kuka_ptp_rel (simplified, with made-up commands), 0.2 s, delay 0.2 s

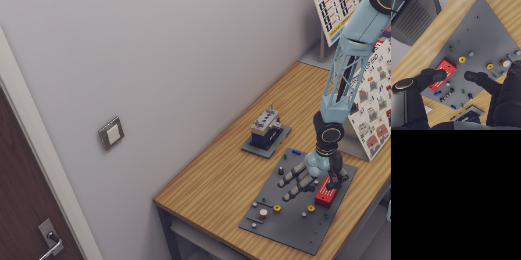R joints -14 25 10 143 -20 9 -6, 431 161 114, 5 4 -100, 67 74 7, 36, tips 0 -32 158, 30 122 159, 0 28 160, -30 125 157. Torso joints 557. Camera -174 1180 1424, 58 -50 -65, -73 -66 -14

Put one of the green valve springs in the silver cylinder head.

PTP_REL {A1 -4.98, A2 3.17, A3 -3.47, A4 0.64, A5 1.77, A6 -4.15, A7 2.50}
GRIP(36.0)
